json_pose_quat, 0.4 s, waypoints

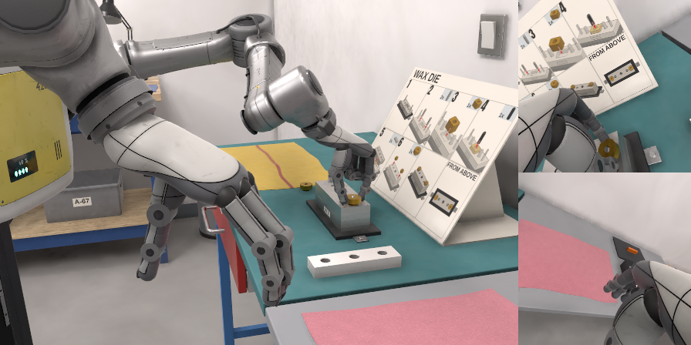R 601 -402 1052, 0 0 -100, 100 -5 0, 104, tips 9 -10 133, 25 112 135, 7 113 135, -11 113 131. L 690 147 924, 0 0 -100, -78 -63 0, 10, tips 16 -32 134, 16 -70 135, 7 -47 73, -11 -43 65. Base. Camera 749 -801 1278, -23 92 -31, 97 23 -4
{"right": {"position": [0.601, -0.402, 1.052], "rotation": [0.001, -0.725, -0.688, -0.003], "gripper": 0.104, "thumb": [0.009, -0.010, 0.133], "index": [0.025, 0.112, 0.135], "middle": [0.007, 0.113, 0.135], "ring": [-0.011, 0.113, 0.131]}, "left": {"position": [0.690, 0.147, 0.924], "rotation": [0.001, -0.903, 0.431, 0.001], "gripper": 0.010, "thumb": [0.016, -0.032, 0.134], "index": [0.016, -0.070, 0.135], "middle": [0.007, -0.047, 0.073], "ring": [-0.011, -0.043, 0.065]}, "base": [0.000, 0.000, 0.000]}

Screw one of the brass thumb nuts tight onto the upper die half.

{"left": {"rotation": [0.001, -0.842, 0.540, -0.002], "gripper": 0.000, "thumb": [0.019, -0.068, 0.117], "index": [0.024, -0.031, 0.116], "middle": [0.007, -0.047, 0.069], "ring": [-0.011, -0.045, 0.061]}}
